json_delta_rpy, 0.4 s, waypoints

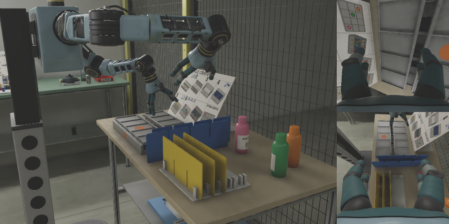R 416 -411 341, 7 73 -68, 100 -4 5, 112, tips 19 -66 131, 19 66 131, -19 66 131, -19 -66 131. L 496 8 129, 36 -11 -93, -93 -5 -36, 112, tips 19 66 131, 19 -66 131, -19 -66 131, -19 66 131. Base. Camera -138 -1371 525, 42 87 -27, 90 -44 -2

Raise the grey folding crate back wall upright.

{"right": {"position": {"x": 7.5, "y": -10.8, "z": 0.3}, "rotation": {"roll": 3.2, "pitch": 3.2, "yaw": -7.5}, "index": {"index_x": 0.0, "index_y": -0.1, "index_z": 0.0}}, "left": {"position": {"x": 5.5, "y": -13.2, "z": -23.3}, "rotation": {"roll": 6.4, "pitch": -1.0, "yaw": -0.7}, "middle": {"middle_x": 0.0, "middle_y": -0.1, "middle_z": 0.0}}, "base": {"forward": 0.0, "left": 0.1, "turn_left": 0.0}}
